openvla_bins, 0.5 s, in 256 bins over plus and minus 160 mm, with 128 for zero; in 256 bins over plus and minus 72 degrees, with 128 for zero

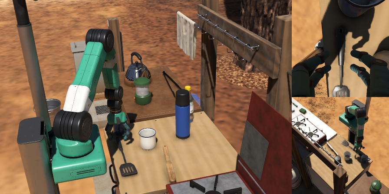R -141 204 1864, 5 89 44, 96 -16 22, 45, tips 18 -30 147, 18 31 147, -18 31 147, -18 -31 147. Camera 1072, -5 -89 -45

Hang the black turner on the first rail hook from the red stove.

128 134 130 128 128 128 92 128 128 128 128 128 128 128 128 128 128 128 128
